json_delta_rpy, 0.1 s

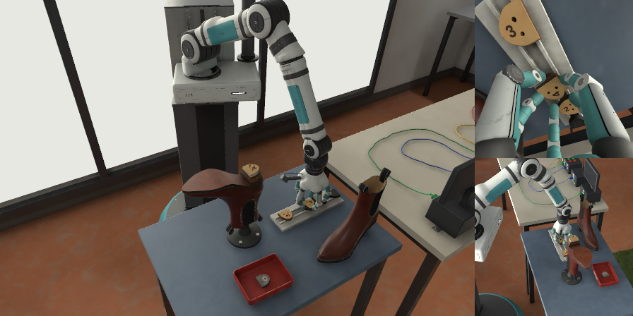R 464 366 46, -3 4 -100, -56 83 5, 51, tips 0 -34 146, 26 -7 151, 20 27 147, -20 27 147, -26 -6 150. Base. Camera 1348 49 951, -79 5 -62, 7 100 0

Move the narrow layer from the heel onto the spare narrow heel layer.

{"arm": {"grip": 0.33, "index": {"index_x": 5.0, "index_y": 0.0, "index_z": 1.0}, "ring": {"ring_x": -1.0, "ring_y": 0.6, "ring_z": 0.6}, "little": {"little_x": -5.1, "little_y": 0.1, "little_z": 1.0}}}
